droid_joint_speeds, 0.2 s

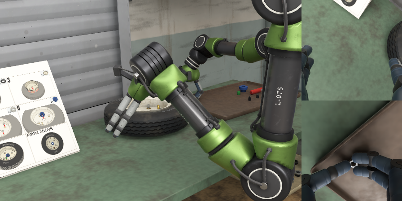R joints 7 54 34 36 -68 115, 789 -252 5, 0 0 -100, -65 -76 0, 2, tips 0 -10 130, 12 9 132, -12 9 132. L joints 24 -2 140 48 -93 106, 499 297 152, 58 10 -81, 43 -88 20, 126, tips 0 75 146, 12 -74 146, -12 -74 146. Torso joints 587. Base. Camera -339 933 505, 72 -63 -29, -66 -75 -4

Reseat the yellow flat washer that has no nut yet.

[0.00, 0.00, 0.01, 0.00, 0.00, 0.00, 1.00, 0.000, 0.014, -0.005, 0.000, 0.016, -0.003, 0.000, -0.014, -0.001, 0.00, 0.00, 0.00, 0.00, 0.00, 0.00, 0.00, 0.000, 0.000, 0.000, 0.000, 0.000, 0.000, 0.000, 0.000, 0.000, 0.000, 0.000, 0.000, 0.00]
